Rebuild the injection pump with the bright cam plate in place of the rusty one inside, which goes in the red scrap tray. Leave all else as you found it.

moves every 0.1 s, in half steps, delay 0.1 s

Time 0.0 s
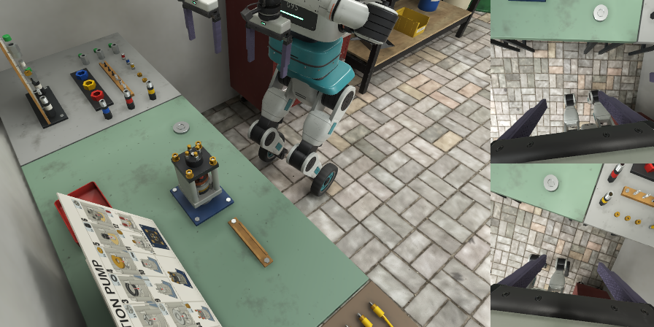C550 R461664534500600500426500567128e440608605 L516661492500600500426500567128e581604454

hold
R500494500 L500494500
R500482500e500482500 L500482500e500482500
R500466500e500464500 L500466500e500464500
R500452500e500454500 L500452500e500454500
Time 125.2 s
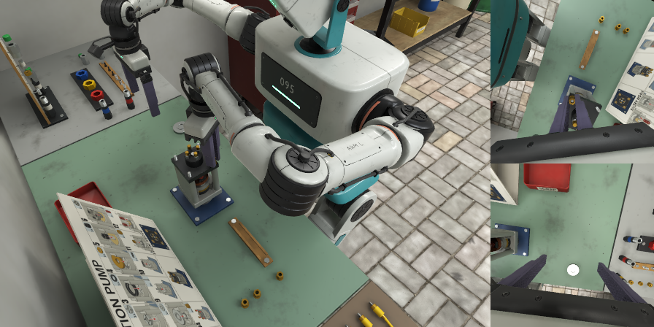C550 R424661449500600500439500580128e448609518 L478663392500600500462500408014e518599328

L500500500500396500500
L500500500500380500500e505476505
L500500500500380500500
L500500500500380500500e507470507
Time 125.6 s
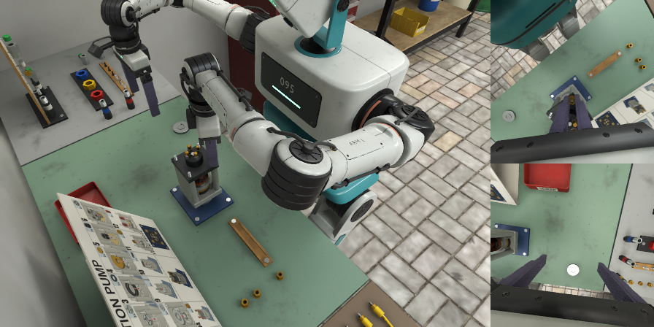C550 R424660449500600500439500580128e448609518 L478663392500600500526500403014e519595329

L500500498500380500500
L500500498500380500500e509470507
L500500498500380500500
L500500498500380500500e511468511
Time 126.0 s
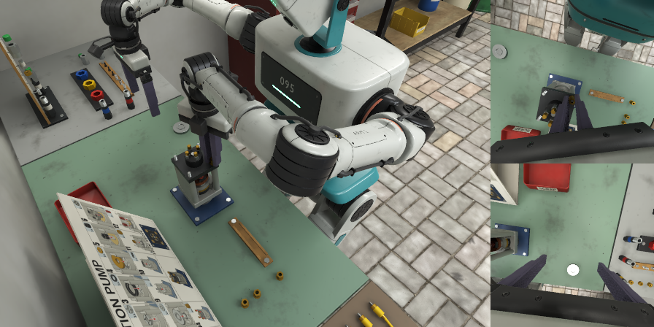C550 R424661449500600500439500580128e448608518 L478663392500600500592500460014e520589330

L500500498500380500500
L500500498500380500500e512466514
L500500498500382500500
L500500498500382500500e514462518
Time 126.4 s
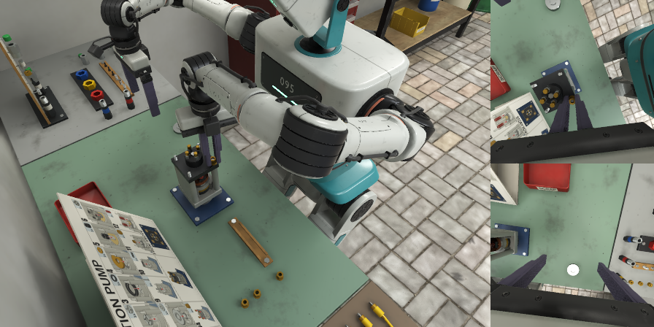C550 R424661449500600500439500580128e448609518 L478663392500600500588500547014e522582333

L500500498500380500500
L500500498500380500500e515462524
L500500498500380500500
L502500500500380500500e516460530
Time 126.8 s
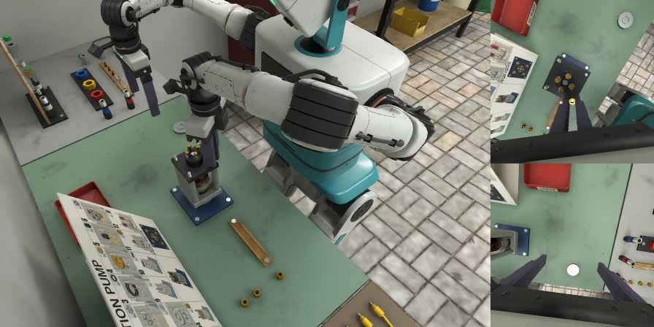C550 R424661449500600500439500580128e448608518 L478663392500600500518500598014e525574338

L502500500500380500500
L502500500500382500500e519462539
L502500500500382500500
L500500500500380500500
